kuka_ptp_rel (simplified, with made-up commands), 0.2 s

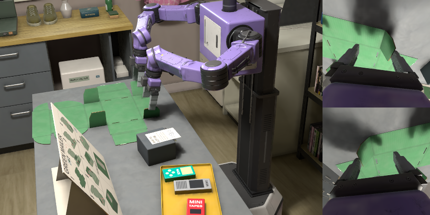R joints 84 47 90 119 -75 -95 102, 454 -110 79, 18 10 -98, 0 99 10, 94. L joints 87 46 87 119 -75 -93 102, 454 104 78, 18 -10 -98, 0 99 -10, 94. Torso joints 723. Base. Camera 807 1725 923, -21 -86 -47, -96 27 -5

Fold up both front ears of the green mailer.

R: PTP_REL {A1 0.31, A2 0.02, A3 0.14, A4 0.74, A5 -0.10, A6 1.08, A7 0.40}
R: GRIP(93.5)
L: PTP_REL {A1 -0.27, A2 0.23, A3 0.74, A4 0.73, A5 -0.16, A6 1.15, A7 0.28}
